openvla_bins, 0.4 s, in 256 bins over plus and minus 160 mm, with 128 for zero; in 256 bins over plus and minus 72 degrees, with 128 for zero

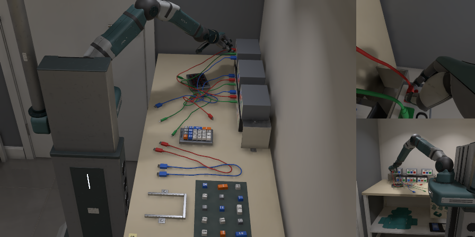R 265 -344 2187, 75 55 37, 15 -69 71, 2, tips 16 35 124, 16 59 125, 7 45 62. Base. Camera 1184, 0 -80 -60

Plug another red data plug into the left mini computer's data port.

126 128 130 128 128 128 0 128 128 128 128 128 128 128 128 128 128 128 128
